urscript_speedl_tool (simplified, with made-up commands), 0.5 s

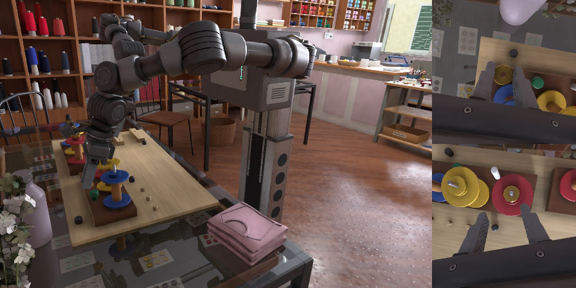R -353 346 983, -28 89 -35, -79 -1 62, 47. L -334 394 711, -30 94 -16, -46 0 89, 27. Base. Camera 548, 1 36 93, 100 -4 0

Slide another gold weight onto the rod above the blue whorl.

right: speedl(in_tool([-0.093, 0.212, -0.039, 0.01, -0.04, -0.02]), a=5)
right: rq_move(146)
left: speedl(in_tool([-0.039, 0.047, -0.098, 0.00, 0.00, -0.02]), a=5)
left: rq_move(255)
set_base([0.000, 0.000, 0.000])
